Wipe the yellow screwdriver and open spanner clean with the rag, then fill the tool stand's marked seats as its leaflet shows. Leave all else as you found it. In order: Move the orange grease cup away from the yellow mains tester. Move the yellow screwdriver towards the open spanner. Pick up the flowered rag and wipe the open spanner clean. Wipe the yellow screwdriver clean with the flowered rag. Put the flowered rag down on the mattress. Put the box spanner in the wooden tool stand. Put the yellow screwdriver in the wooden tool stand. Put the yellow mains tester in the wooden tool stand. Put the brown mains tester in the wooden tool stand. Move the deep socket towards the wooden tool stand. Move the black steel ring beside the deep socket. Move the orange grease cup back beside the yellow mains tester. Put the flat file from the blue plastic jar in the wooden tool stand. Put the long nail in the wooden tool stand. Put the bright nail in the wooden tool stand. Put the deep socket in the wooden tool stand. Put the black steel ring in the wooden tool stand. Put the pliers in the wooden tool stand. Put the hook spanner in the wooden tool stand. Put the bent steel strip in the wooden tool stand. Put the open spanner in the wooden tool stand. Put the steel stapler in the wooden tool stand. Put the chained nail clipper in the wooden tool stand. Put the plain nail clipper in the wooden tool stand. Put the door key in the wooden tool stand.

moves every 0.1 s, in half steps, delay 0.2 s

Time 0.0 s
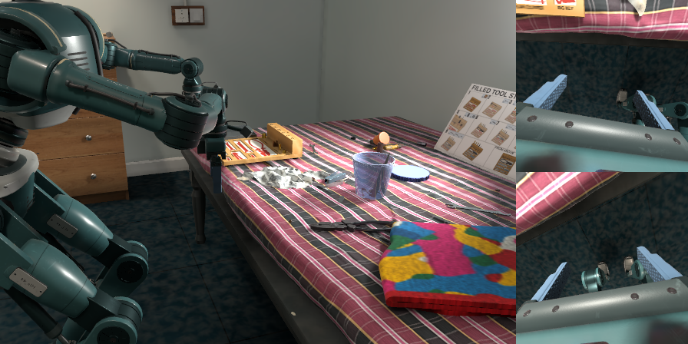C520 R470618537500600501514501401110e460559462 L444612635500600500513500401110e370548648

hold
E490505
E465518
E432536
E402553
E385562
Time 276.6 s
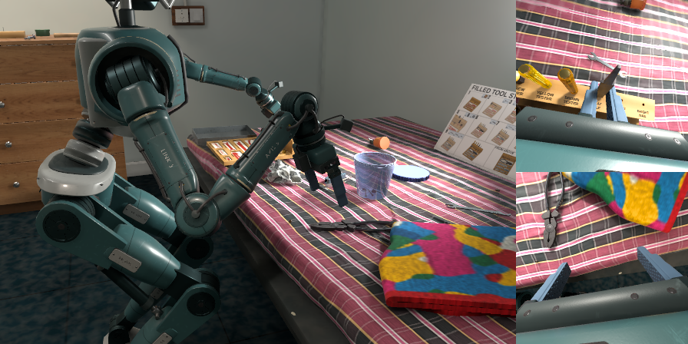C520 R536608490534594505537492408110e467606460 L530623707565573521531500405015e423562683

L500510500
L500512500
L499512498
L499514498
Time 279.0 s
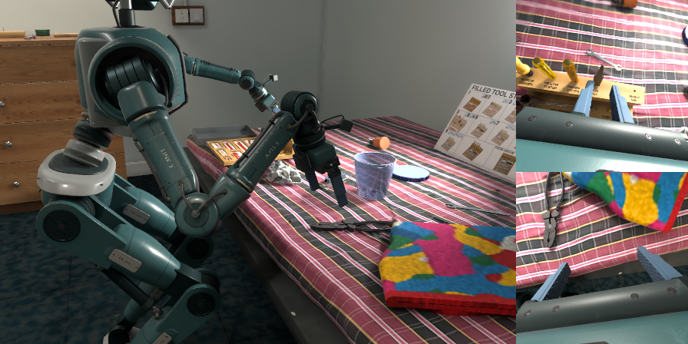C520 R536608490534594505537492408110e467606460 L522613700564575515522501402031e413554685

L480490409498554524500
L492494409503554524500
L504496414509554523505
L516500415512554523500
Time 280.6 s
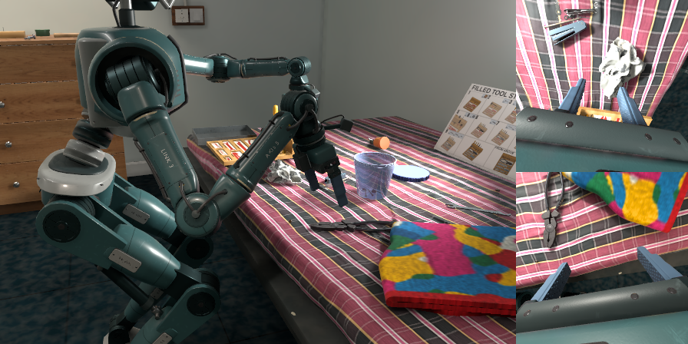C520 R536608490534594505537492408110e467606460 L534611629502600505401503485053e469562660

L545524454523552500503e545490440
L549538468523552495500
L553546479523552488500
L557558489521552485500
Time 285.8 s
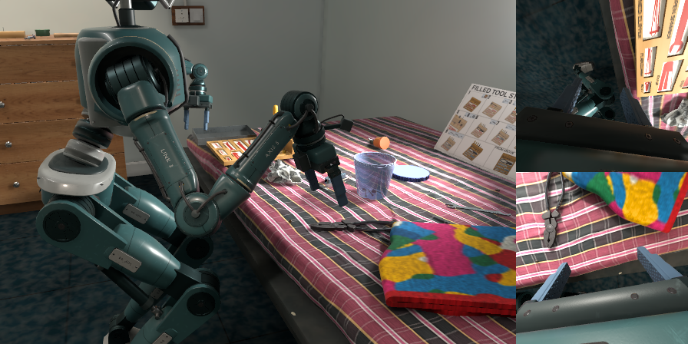C520 R536608490534594505537492408110e467606460 L440623691497595468600500493064e379545678

L514506531502480499500
hold
hold
hold
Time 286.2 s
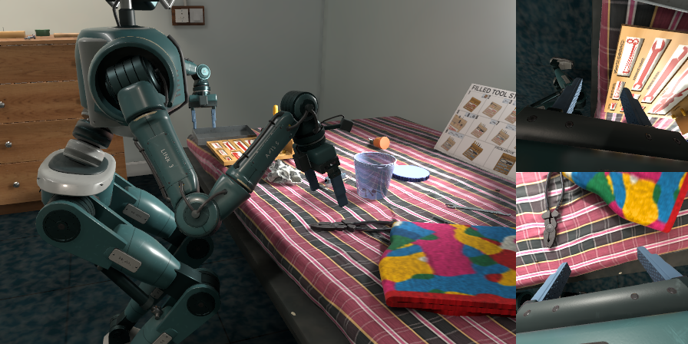C520 R536608490534594505537492408110e467606460 L445625703506595470598500519064e383546680

B499501497
B498502487
B496504472
B494506458
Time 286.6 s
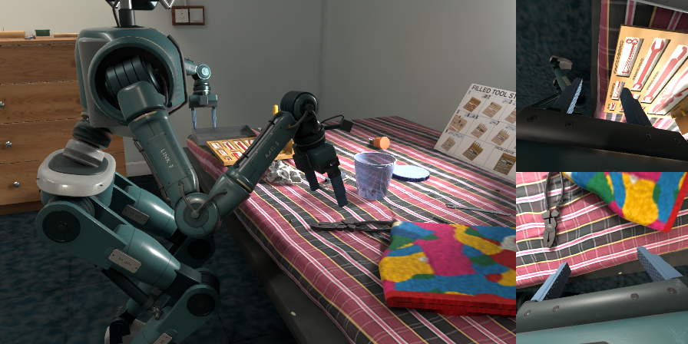C520 R536608490534594505537492408110e467606460 L445625703506595470598500518064e384546680

L500500500 B492508447
B490510439
B489511432
B489511428
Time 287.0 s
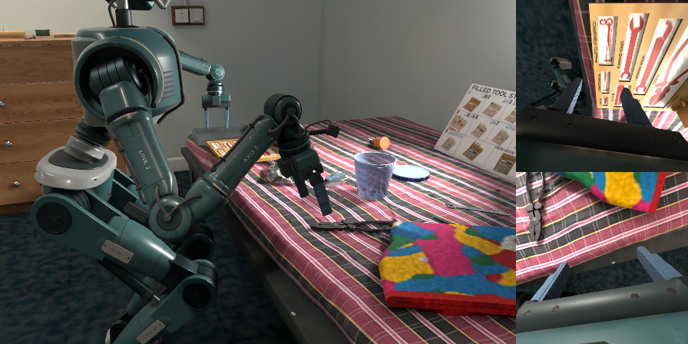C520 R525608477534594501526492404110e453606456 L460625699502595470600500507064e396546684

B489511428
B490511431
B491510437
B492508446
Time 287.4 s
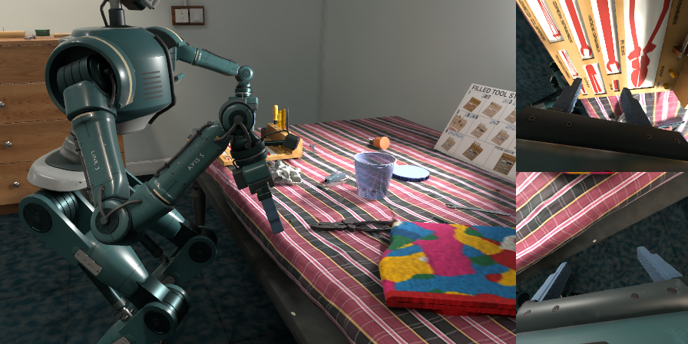C520 R501608459534594494505492400110e426606454 L486625689495595470599500485064e420546688

B493506457
B495505470
B498503484
B499501492
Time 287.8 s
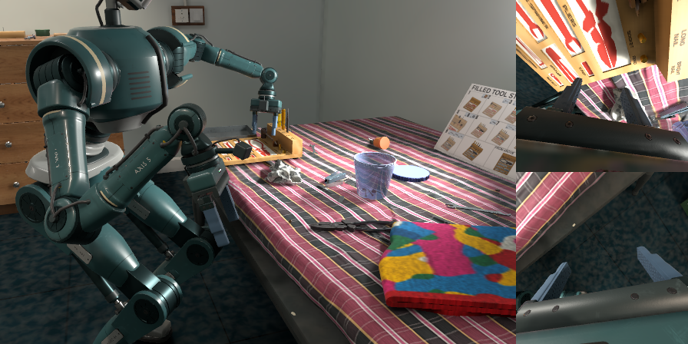C520 R479608447532594488487492401110e403606456 L506625677490595472594500467064e442546688

B499502487
B497505474
B495507460
B494509448
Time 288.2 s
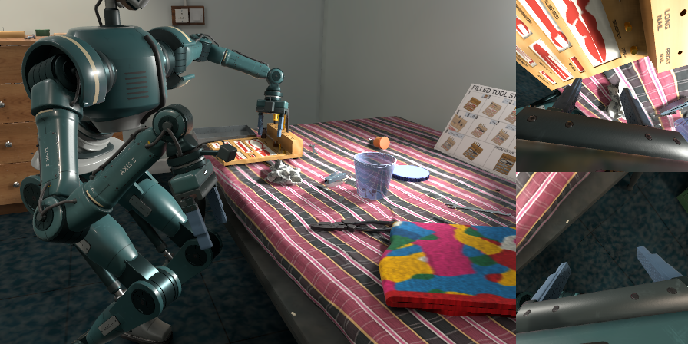C520 R474608445532594487482492402110e398606457 L510625673489595472593500463064e448546687

B493511438
B493513431
B492513428
B492513428
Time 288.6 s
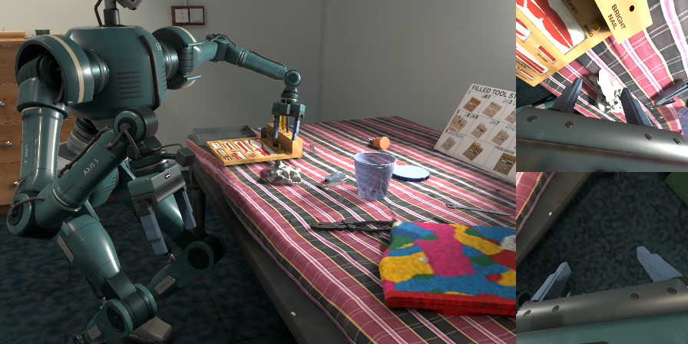C520 R456608440529594482469492405110e384606462 L524625661485595474587500450064e462546683

B493512430
B494512435
B494510443
B495508454
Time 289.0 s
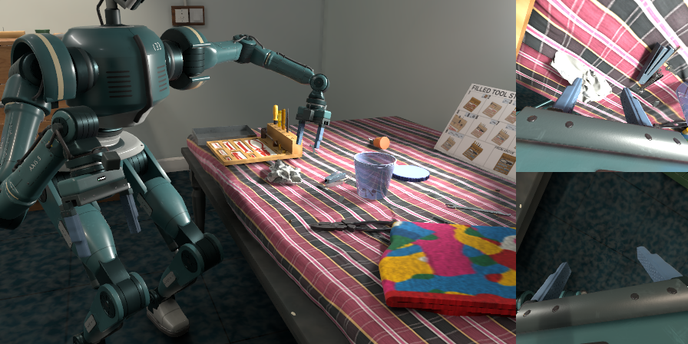C520 R424608437524594476447492416110e357606478 L544625634479595478572500431064e492546670

B496506467
B498504480
hold
hold
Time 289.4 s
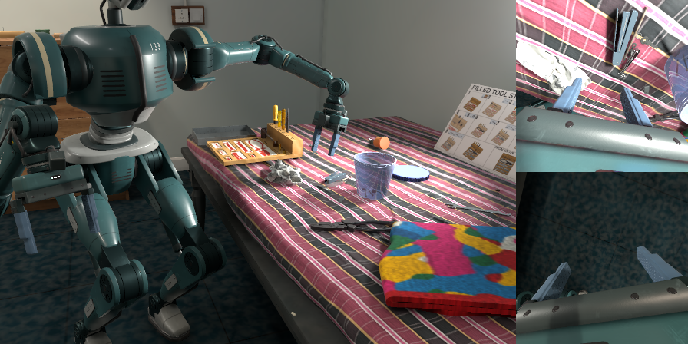C520 R407608439521594473436492423110e348606486 L551625619476595481563500422064e503546662

hold
hold
hold
L543516513
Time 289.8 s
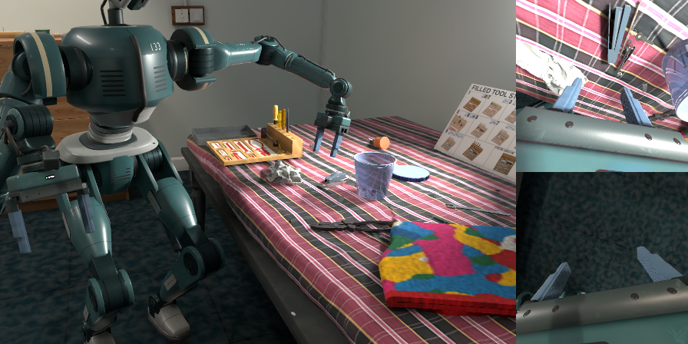C520 R406608439521594473436492424110e348606486 L552625619476595481562500422064e503546662

L584532527500498500500
L594540530
L588536531502498498500
L561522520
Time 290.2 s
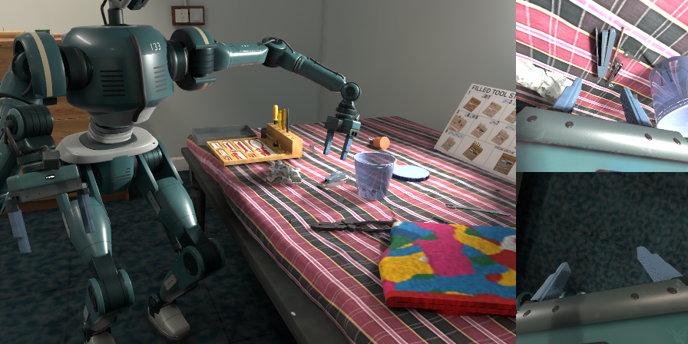C520 R406608439521594473436492424110e348606486 L566631623476595481563500422064e513547652

hold
hold
hold
L504510498500500498483
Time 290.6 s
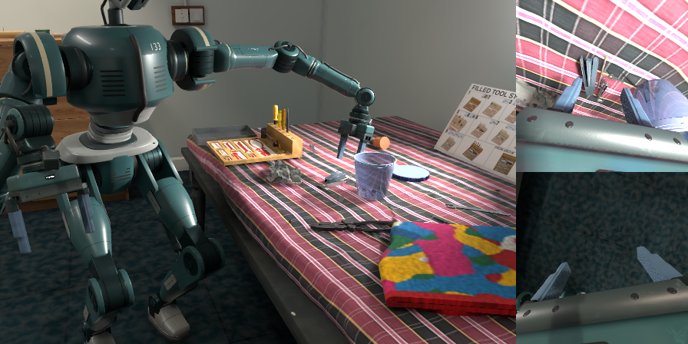C520 R406608439521594473436492424110e348606486 L573634626477595481563500423064e518549645

L506520498500500498466
L506522496
L504522496502500500460
L504522496502500498467
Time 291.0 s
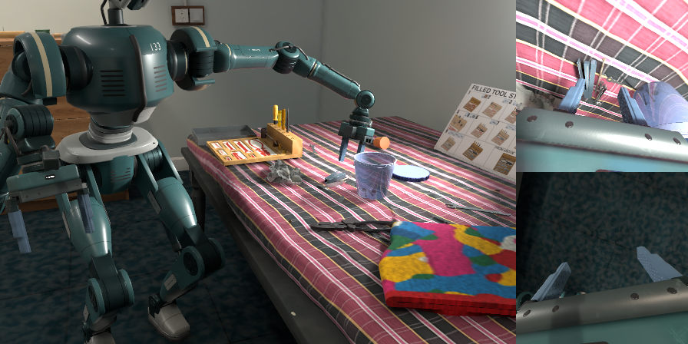C520 R406608439521594473436492424110e348606486 L574637625478596481563500423051e519550643

L502522498502500498500
L502524498
L502526498
L502526500
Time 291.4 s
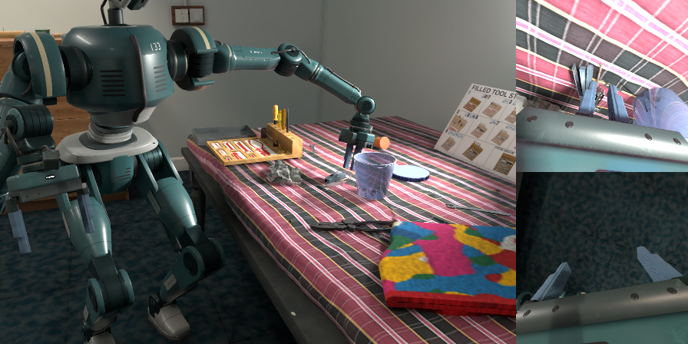C520 R406608439521594473436492424110e348606486 L575642624478596482563500423013e521552639

L500526502
L496518504
L494508506
L494504508
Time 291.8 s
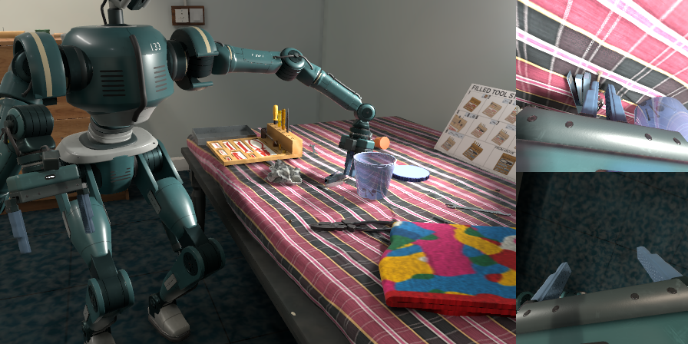C520 R406608439521594473436492424110e348606486 L574647625478596482563500423013e523554636

L496506506
hold
hold
hold
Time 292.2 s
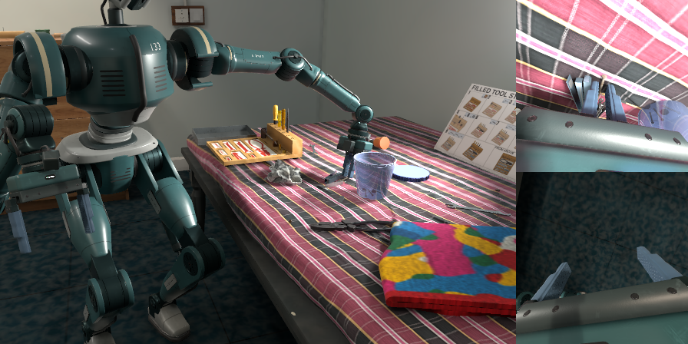C520 R406608439521594473436492424110e348606486 L574648626478596482563500423013e522555637

hold
L500504500
L500510500
L500512500
L500512500
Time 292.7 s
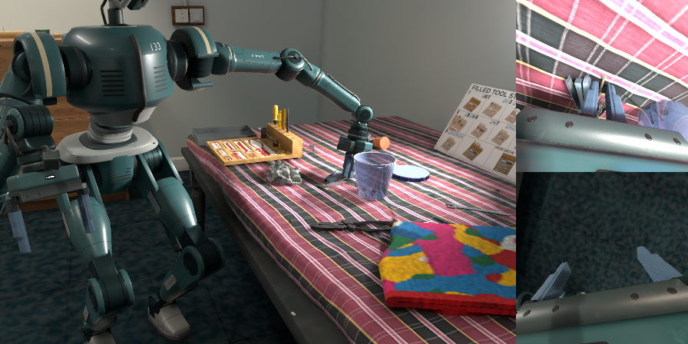C520 R406608439521594473436492424110e348606486 L574649626478596482563500423013e522555636

L500500500
hold
hold
hold
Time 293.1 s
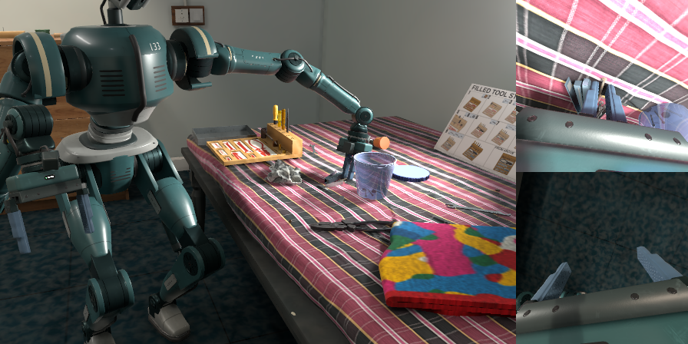C520 R406608439521594473436492424110e348606486 L574650626478596482563500423013e523556636

hold
hold
hold
L500502500500500500487
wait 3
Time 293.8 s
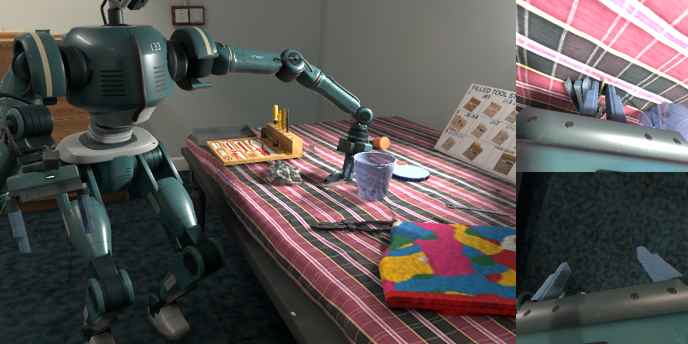C520 R406608439521594473436492424110e348606486 L573650626478596483563500423007e523555636

hold
hold
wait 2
L500470498500502500500
L498438496500504498500
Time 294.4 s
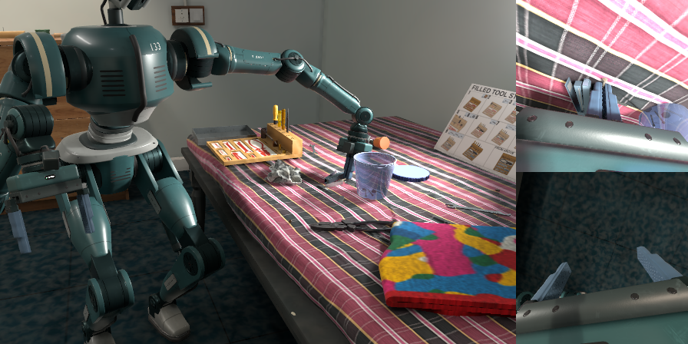C520 R406608439521594473436492424110e348606486 L574650626478596483563500423003e523556636

L495412490504512492500
L495402478507524488500
L496394470511534481500
L496394466513540475500
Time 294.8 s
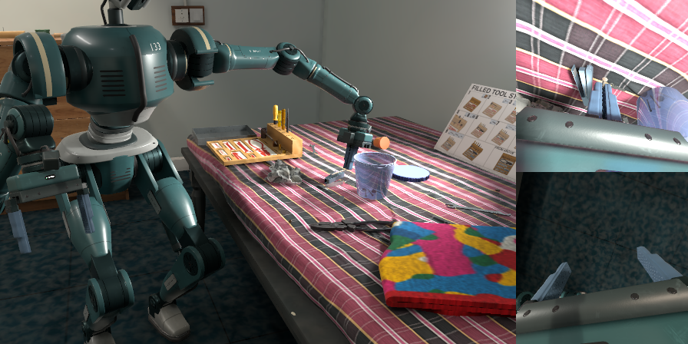C520 R406608439521594473436492424110e348606486 L573638625481597485560499420003e518549645

L495404456512542473500
L493422442513542475500
L489444424508542473500
L487464409500542472500
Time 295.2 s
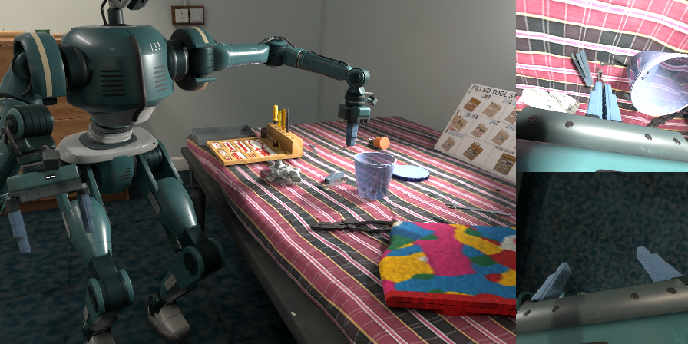C520 R406608439521594473436492424110e348606486 L572613615499600498531498405003e510546656

L484482395496542472500
L481494385496542472500
L479500381498542472500
L479500381498540472500
